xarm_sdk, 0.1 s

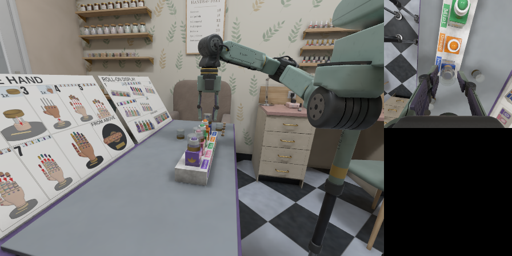R 582 -145 124, 0 1 -100, 98 19 0, 42. Base. Camera 497 505 263, 21 -94 -28, -97 -22 1
arm.set_servo_cartesian([582.5, -145.0, 123.8, 179.9, -0.3, 100.8])
arm.set_gripper_position(295)
base.move(0.0, 0.0, 0.0)

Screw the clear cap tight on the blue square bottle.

arm.set_servo_cartesian([582.2, -145.0, 124.3, 180.1, -0.1, 128.2])
